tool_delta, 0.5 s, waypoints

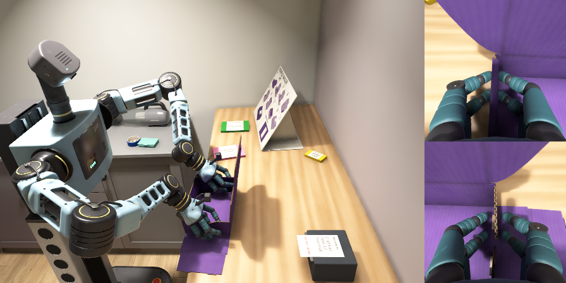R -64 762 733, 61 79 -8, -12 0 -99, 22, tips 19 -19 131, 19 19 131, -19 19 131, -19 -20 131. L -8 761 953, 71 70 -11, -14 -1 -99, 3, tips 19 9 129, 19 -10 128, -19 -12 129, -19 8 127. Base. Camera 1643, -5 51 86, 100 9 0

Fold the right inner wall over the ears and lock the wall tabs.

R500499516498498503501t500499500i500500500m500501500r500500500 L492498508500513499497t500487493i500520489m500521489r500484491 B500500500
